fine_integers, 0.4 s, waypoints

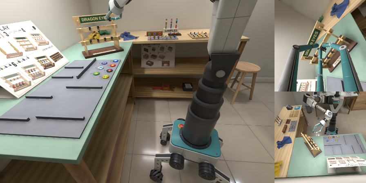R 667 -239 1074, 71 -60 -36, -24 27 -93, 13, tips 0 -13 200, 12 7 199, -11 6 200. Base. Camera 145 608 1143, 31 -75 -58, -93 -35 -5
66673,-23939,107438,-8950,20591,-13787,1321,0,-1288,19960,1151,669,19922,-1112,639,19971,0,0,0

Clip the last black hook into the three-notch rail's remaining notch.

72457,-27707,107578,-8361,19397,-15210,0,0,-1306,19906,250,472,19726,-207,536,19731,6,-27,2
